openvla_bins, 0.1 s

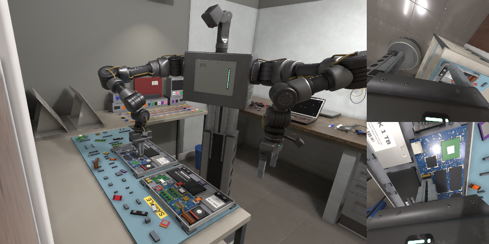R -229 162 1136, -5 95 31, -79 15 -59, 3. L 320 180 806, -5 95 32, -67 20 -71, 110. Base. Camera 570, 5 -95 -32

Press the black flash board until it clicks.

128 129 128 128 128 128 15 128 128 128 128 128 128 255 128 128 128
